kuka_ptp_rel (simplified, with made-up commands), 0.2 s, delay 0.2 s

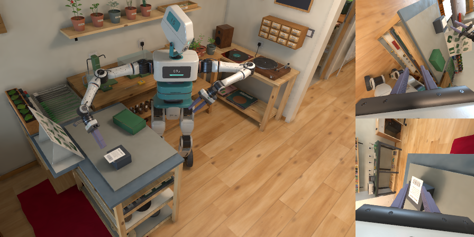R joints 88 71 -108 58 -28 51 10, 598 -497 148, 60 47 -65, -50 -41 -76, 43. L joints 109 78 -118 142 -73 41 57, 299 109 190, 7 -69 -72, 7 -72 69, 40. Torso joints 385. Base. Camera 1751 -194 1307, -77 11 -63, 10 99 5

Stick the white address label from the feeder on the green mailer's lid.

R: PTP_REL {A1 -3.41, A2 -1.39, A3 1.05, A4 -2.16, A5 2.66, A6 -0.40, A7 -3.02}
L: PTP_REL {A1 0.03, A2 0.04, A3 0.00, A4 0.10, A5 -0.09, A6 0.00, A7 0.10}
